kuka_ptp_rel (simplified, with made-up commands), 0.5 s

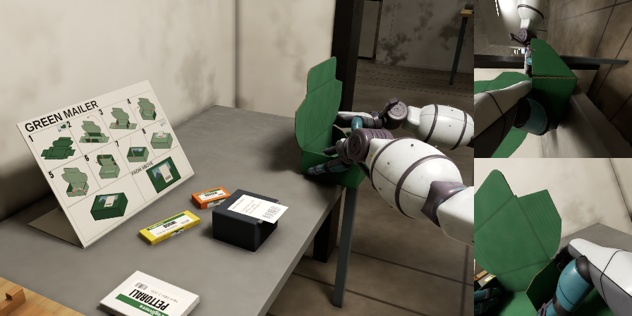R joints 49 25 -18 87 77 -34 16, 844 -117 31, 19 88 -44, 97 -11 20, 101, tips 23 -4 153, 30 118 155, 6 118 154. L joints 73 46 -61 101 51 -30 -54, 824 123 31, 79 2 -61, -4 100 -1, 5, tips 20 -58 152, 30 -82 153, 6 -84 154. Torso joints 432. Base. Camera 482 1243 596, 42 -80 -42, -88 -47 0

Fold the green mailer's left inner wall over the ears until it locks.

R: PTP_REL {A1 1.42, A2 0.03, A3 -0.12, A4 -0.99, A5 2.18, A6 -1.67, A7 -1.56}
R: GRIP(89.5)
R: SET_thumb({thumb_x -0.7, thumb_y 1.8, thumb_z -0.3})
L: PTP_REL {A1 -1.11, A2 -0.29, A3 2.44, A4 1.69, A5 -3.21, A6 -2.87, A7 3.54}
L: GRIP(0.0)
